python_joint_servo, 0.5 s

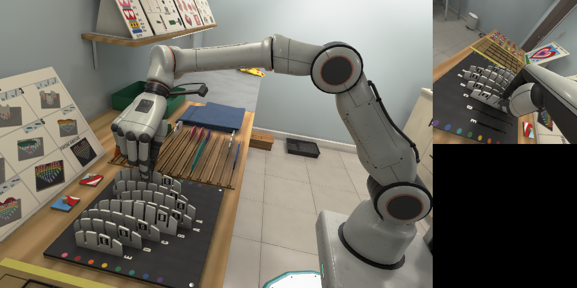R joints 3 34 69 13 98 -129, 678 123 907, -2 9 -100, 3 100 9, 0, tips 22 56 177, 24 75 178, 9 64 89, -14 61 79, -31 60 72. Torso joints 354. Base. Camera 407 641 1302, 17 -87 -46, -96 -25 12
arm.servo_j([0.053, 0.600, 1.210, 0.222, 1.713, -2.258])
arm.gripper.move(0.000)
arm.move_thumb(0.022, 0.056, 0.177)
arm.move_index(0.024, 0.075, 0.178)
arm.move_middle(0.009, 0.064, 0.089)
arm.move_ring(-0.014, 0.061, 0.079)
arm.move_little(-0.031, 0.060, 0.072)
torso.move(0.354)
base.move(0.000, 0.000, 0.000)

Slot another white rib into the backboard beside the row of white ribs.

arm.servo_j([0.049, 0.608, 1.223, 0.233, 1.678, -2.250])
arm.move_thumb(0.023, 0.071, 0.171)
arm.move_index(0.026, 0.061, 0.173)
arm.move_ring(-0.015, 0.061, 0.079)
